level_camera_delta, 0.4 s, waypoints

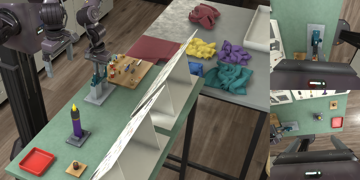R -269 720 1018, 0 100 0, -44 0 -90, 110. L -159 923 1248, 0 100 0, -90 0 44, 15. Base. Camera 1047, 0 63 77, 100 0 0

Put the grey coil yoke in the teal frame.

R500500500 L500506501500500500492 B500500500
